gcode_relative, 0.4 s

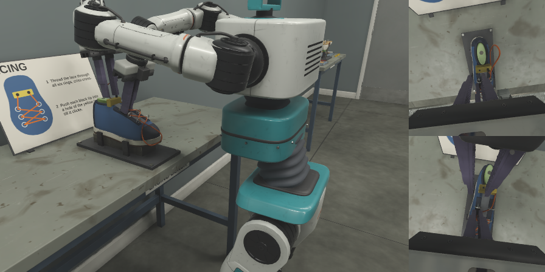R 471 103 1011, 35 -1 -94, -3 -100 0, 7. L 533 105 1055, -14 0 -99, -2 -100 0, 28. Base. Camera -227 812 1301, 46 -81 -37, -86 -50 1

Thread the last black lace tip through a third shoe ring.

T1 G91 G1 X-3.2 Y0.0 Z5.4 A0.5 B10.5 C-0.1 S0.0
T2 G91 G1 X6.5 Y1.1 Z-0.1 A0.1 B4.3 C0.0 S27.9
